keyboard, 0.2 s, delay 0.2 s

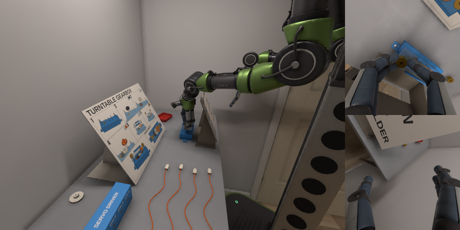R 311 261 921, -63 71 31, -63 -71 32, 126, tips 0 -75 146, 12 74 147, -12 74 147. L 75 359 721, 1 100 0, -33 0 94, 15, tips 0 17 145, 12 -15 146, -12 -15 146. Base. Camera 443, 0 39 92, 100 -1 0

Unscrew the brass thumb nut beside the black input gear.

L> f1 e11 z4 thumb 0 5 1 index 0 -5 1 middle 0 -5 1
